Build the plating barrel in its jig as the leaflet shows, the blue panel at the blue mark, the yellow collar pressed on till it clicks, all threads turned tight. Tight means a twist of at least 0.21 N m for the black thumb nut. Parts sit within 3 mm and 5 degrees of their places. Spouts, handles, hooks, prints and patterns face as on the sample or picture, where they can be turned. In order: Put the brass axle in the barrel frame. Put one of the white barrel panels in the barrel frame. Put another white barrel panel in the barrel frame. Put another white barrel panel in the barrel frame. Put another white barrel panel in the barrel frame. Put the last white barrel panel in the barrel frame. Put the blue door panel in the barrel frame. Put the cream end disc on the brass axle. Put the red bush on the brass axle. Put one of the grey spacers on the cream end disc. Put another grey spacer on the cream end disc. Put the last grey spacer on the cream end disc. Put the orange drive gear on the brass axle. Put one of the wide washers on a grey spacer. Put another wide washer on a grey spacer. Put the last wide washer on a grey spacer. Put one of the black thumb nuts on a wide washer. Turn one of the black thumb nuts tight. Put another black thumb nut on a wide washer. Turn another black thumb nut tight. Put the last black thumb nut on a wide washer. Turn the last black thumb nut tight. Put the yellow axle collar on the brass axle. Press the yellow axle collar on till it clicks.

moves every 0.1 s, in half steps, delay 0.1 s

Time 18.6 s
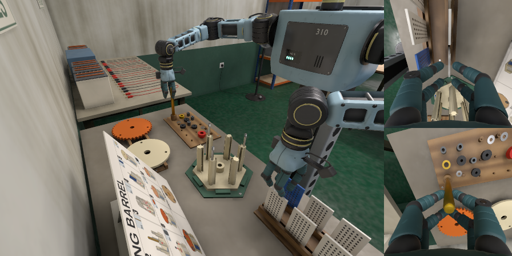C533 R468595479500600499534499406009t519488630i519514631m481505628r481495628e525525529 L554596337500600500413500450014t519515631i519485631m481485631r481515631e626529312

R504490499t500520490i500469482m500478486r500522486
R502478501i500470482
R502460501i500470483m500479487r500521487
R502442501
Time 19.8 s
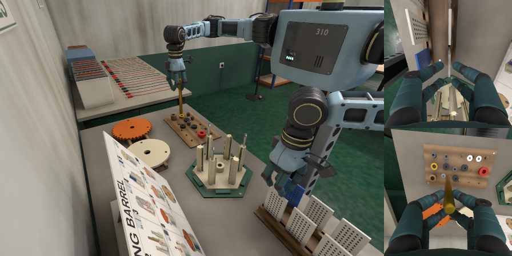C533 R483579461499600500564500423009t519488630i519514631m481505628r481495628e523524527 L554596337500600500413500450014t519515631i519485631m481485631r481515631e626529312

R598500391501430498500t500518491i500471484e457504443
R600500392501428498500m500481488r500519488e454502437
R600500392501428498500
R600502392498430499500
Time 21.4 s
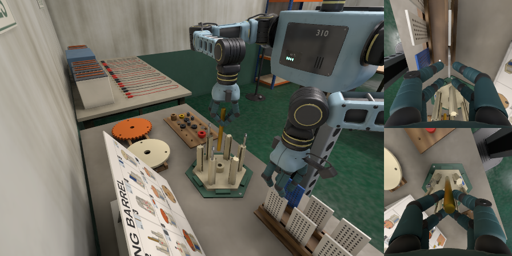C533 R523582388500600501600500502009t519488630i519514631m481505628r481495628e508527463 L554596337500600500413500450014t519515631i519485631m481485631r481515631e626529312

R501506426
R500510451
R501512473
R499508489
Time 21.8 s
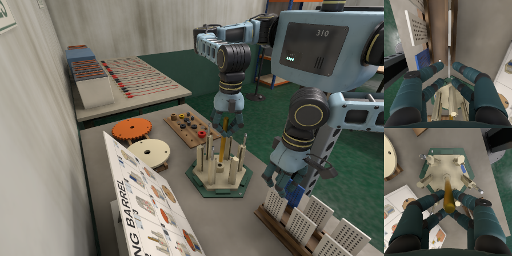C533 R524584378500600500600500501009t519488630i519514631m481505628r481495628e512528454 L554596337500600500413500450014t519515631i519485631m481485631r481515631e626529312

hold
hold
hold
hold
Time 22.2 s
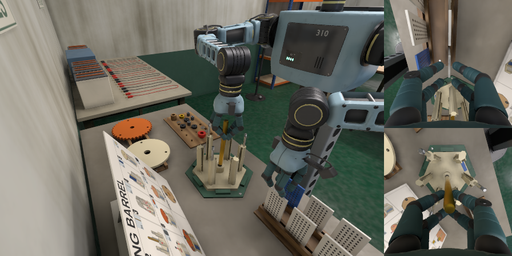C533 R523584377500600500600500501009t519488630i519514631m481505628r481495628e512528453 L554596337500600500413500450014t519515631i519485631m481485631r481515631e626529312

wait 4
Rt500517492i500470483m500480488
R501498504
R500498506
hold
hold
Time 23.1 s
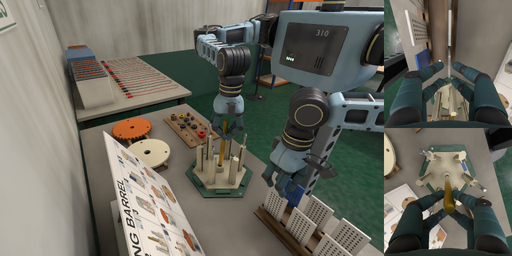C533 R523584378500600500600500501009t519488630i519514631m481505628r481495628e512528454 L554596337500600500413500450014t519515631i519485631m481485631r481515631e626529312

hold
hold
R501500504
R498504506
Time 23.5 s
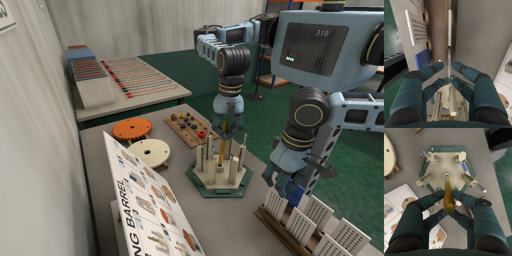C533 R523584378500600500600500501009t519488630i519514631m481505628r481495628e512528454 L554596337500600500413500450014t519515631i519485631m481485631r481515631e626529312

R498508506
R498512506
R500512506
R501512504
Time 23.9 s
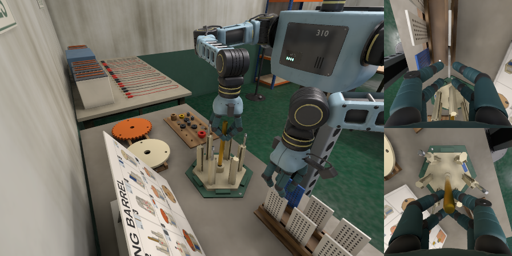C533 R523586378500600500600500501009t519488630i519514631m481505628r481495628e512529454 L554596337500600500413500450014t519515631i519485631m481485631r481515631e626529312

R501508502
hold
hold
hold
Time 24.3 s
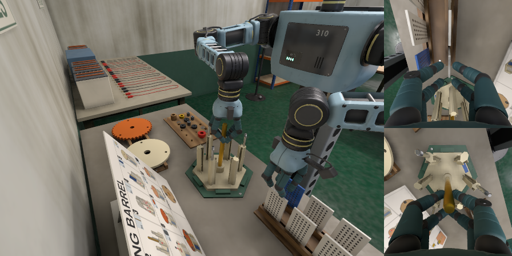C533 R523588378500600500600500501009t519488630i519514631m481505628r481495628e512530454 L554596337500600500413500450014t519515631i519485631m481485631r481515631e626529312

R499506504501500498500
R497516505499500496500
R495522505
R495524505499500496500
hold
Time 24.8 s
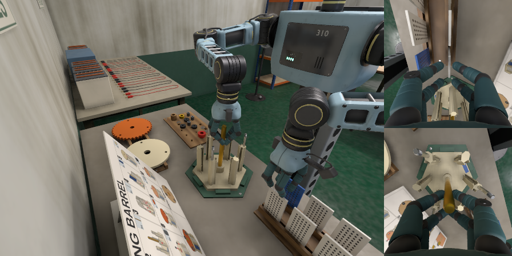C533 R522591378502600499600498501009t519488630i519514631m481505628r481495628e512532455 L554596337500600500413500450014t519515631i519485631m481485631r481515631e626529312

hold
R501500502
hold
hold
Rt500509497i500484493m500490495r500510495 L497510503
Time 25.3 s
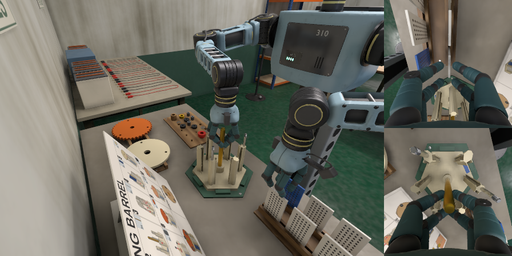C533 R522592378503600499600497501009t519488630i519514631m481505628r481495628e512532455 L554596337500600500413500450014t519515631i519485631m481485631r481515631e626529312

R499500502500502500500t500499500i500501500m500501500r500501500 L495522503498498501500
Rt500498500i500502500m500502500r500498500 L495536503
Rt500496500i500504500m500504500r500496500 L495544503
Rt500490500i500510500m500512501r500487501 L499544502
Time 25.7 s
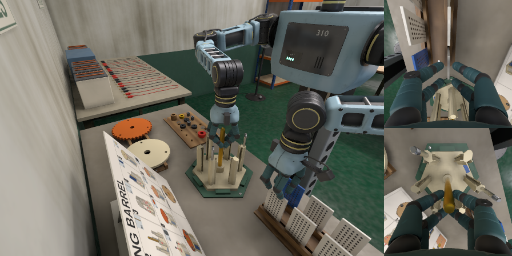C533 R522592378503600499600497500014t519486631i519516631m481508628r481493628e512532455 L553600337500600500414500449014t519515631i519485631m481485631r481515631e624531312

R501496504500498500500t500476500i500524499m500525502r500474502 L499536502500500500500
R501482504t500468500i500532500m500536503r500464503 L501522502
R501462504t500464500i500537500m500542502r500458502
R501432502t500471501i500531500m500538501r500463501
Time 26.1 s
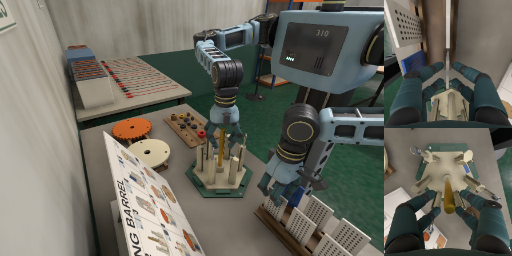C533 R522591379503600499600497501065t519459631i519540632m481534632r481466631e512531455 L553606337500600500414500449014t519515631i519485631m481485631r481515631e624533313

R497408505498498499500t500481499m500525499r500475499
R476404521494484498500t500491499
R447414538486466498500m500505499r500495499
R419440558480450497500
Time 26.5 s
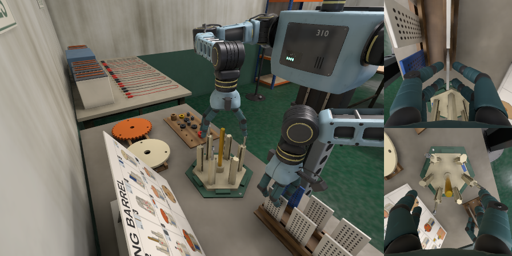C533 R519576380503600496600497509112t519434631i519566631m481565631r481435631e510525459 L553606337500600500414500449014t519515631i519485631m481485631r481515631e624533313

R401466571476442496500
R391484577477438494500
R387494576475436493500
R387500576476434490500
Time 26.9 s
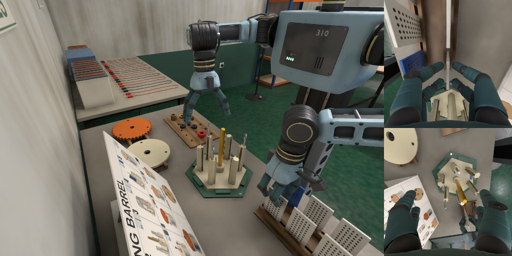C533 R502571392510598485591497542112t519434631i519566631m481566631r481434631e506526476 L553606337500600500414500449014t519515631i519485631m481485631r481515631e624533313

R388500574476434488500
R388504574479436486500
R390510573481438487500
R401526565483442485500
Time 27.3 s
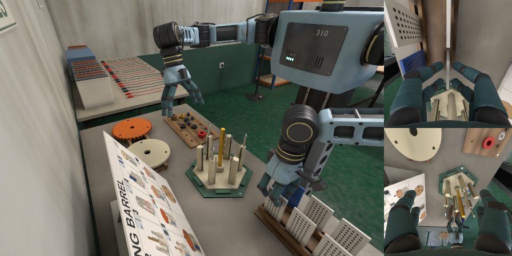C533 R483572404526594478569498572112t519434631i519566631m481566631r481434631e506528483 L553606337500600500414500449014t519515631i519485631m481485631r481515631e624533313

R418542555487450486500
R449550536490466491500
R477548519495480497500
R494532507
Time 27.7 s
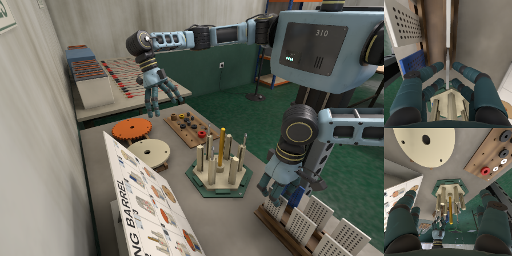C533 R473578411537591478552499586112t519434631i519566631m481566631r481434631e507531478 L553606337500600500414500449014t519515631i519485631m481485631r481515631e624533313

hold
hold
hold
hold
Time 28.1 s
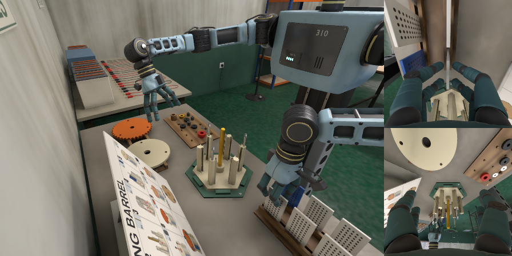C533 R472581411537591479550500587112t519434631i519566631m481566631r481434631e507532477 L553606337500600500414500449014t519515631i519485631m481485631r481515631e624533313

hold
hold
R504498501
hold
hold
R504500501
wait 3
Lt500495500i500505500m500505500r500495500
hold
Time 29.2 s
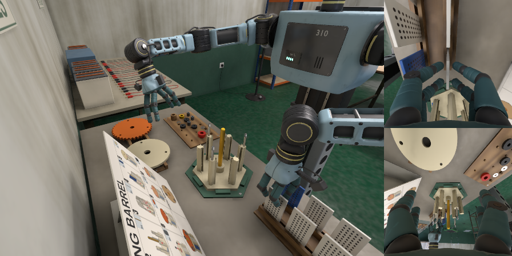C533 R472581411537591479550500587112t519434631i519566631m481566631r481434631e507532477 L553606337500600500414500449014t519515631i519485631m481485631r481515631e624533313

Lt500495500i500505500m500505500r500495500
Lt500495500i500505500m500505500r500495500
Lt500495500i500505500m500505500r500495500
L502496501i500503500m500505500r500494500
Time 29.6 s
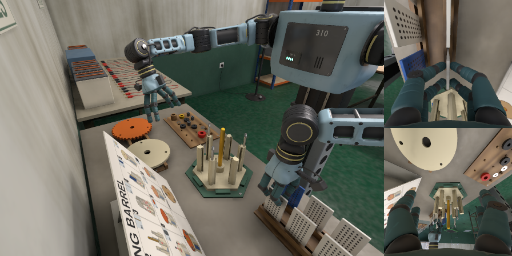C533 R472581411537591479550500587112t519434631i519566631m481566631r481434631e507532477 L553606337500600500414500449002t519509632i519490631m481491631r481509632e624533313

L502482501t500489495i500516492m500516492r500484492
L502462501t500479487i500532479m500531479r500469479
L499432504500496500500t500472480i500541465m500541465r500460465
L494408509500492500500i500540466r500461466e492466498
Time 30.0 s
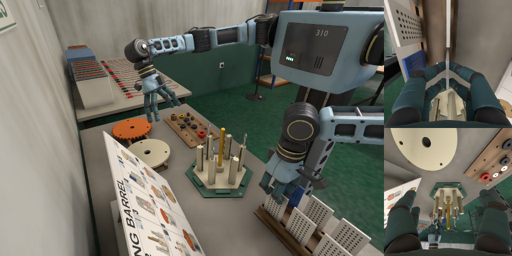C533 R472581411537591479550500587112t519434631i519566631m481566631r481434631e507532477 L553603337500600500414500449000t519507631i519492631m481492631r481507631e624532312

L475396526500478500500t500474482m500539467e468462502
L456398544500462500500i500539467r500462467
L436408564500448500500
L425418574500438500500
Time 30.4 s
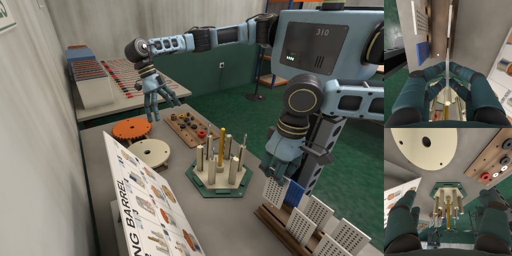C533 R472581411537591479550500587112t519434631i519566631m481566631r481434631e507531477 L547585343500600499425499434000t519506630i519492631m481493631r481507631e618526313

L420424578500432500500
L419428580500428500500
L419434580500424500500
L419446580501420502500
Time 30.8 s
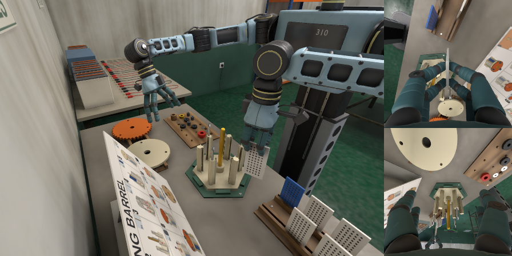C533 R472581411537591479550500587112t519434631i519566631m481566631r481434631e507531477 L535574354500600499452500413000t519506630i519492631m481493631r481507631e601522320

L425472574501422502500
L436502564501430502500
L458526543499450502500
L480538522499472502500
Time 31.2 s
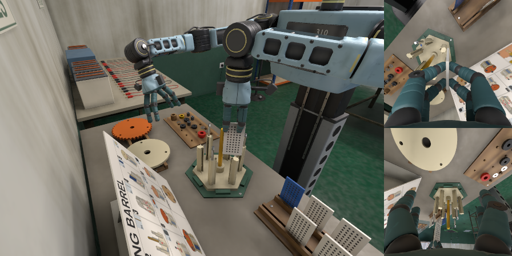C533 R472581411537591479550500587112t519434631i519566631m481566631r481434631e507531477 L523570366501600500492500400000t519506630i519492631m481493631r481507631e588521329

L494530507
hold
hold
L504502499
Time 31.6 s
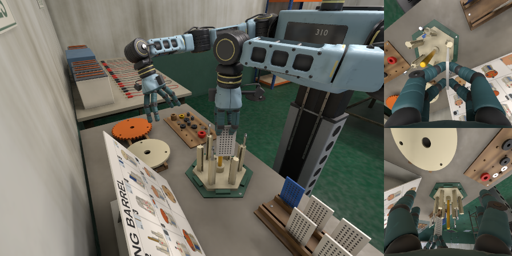C533 R472581411537591479550500587112t519434631i519566631m481566631r481434631e507531477 L521574368500600499501499400000t519506630i519492631m481493631r481507631e587522330

hold
hold
hold
L503502497502498501500
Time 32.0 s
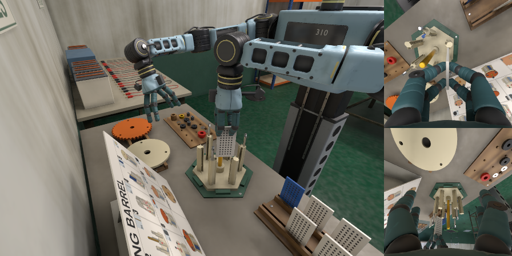C533 R472581411537591479550500587112t519434631i519566631m481566631r481434631e507531477 L521575367500600499500499400000t519506630i519492631m481493631r481507631e588523330

L503506495
L504510493501498502500
L503514495501500502500
L503514497
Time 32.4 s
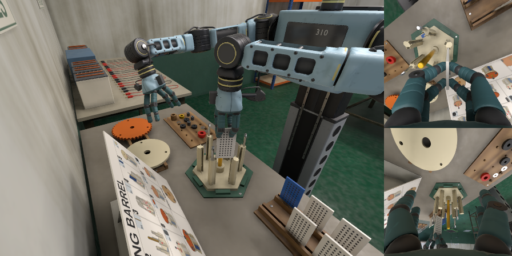C533 R472581411537591479550500587112t519434631i519566631m481566631r481434631e507531477 L521576367499600500501500400000t519506630i519492631m481493631r481507631e588523329

L502514499t500475483m500539466
hold
hold
hold
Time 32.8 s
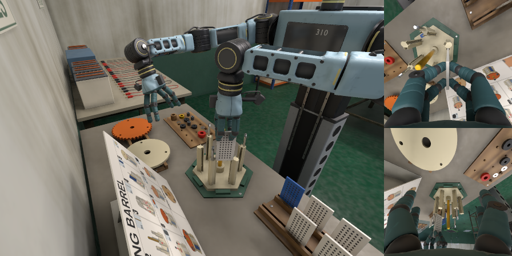C533 R472581411537591479550500587112t519434631i519566631m481566631r481434631e507531477 L521578366499600501501501400000t519506630i519492630m481493631r481507631e589524329

hold
Lt500476486m500507495r500494495
Lm500493499r500507499
Lm500493499r500507499
Lm500493499r500507499
Lm500491500r500510500
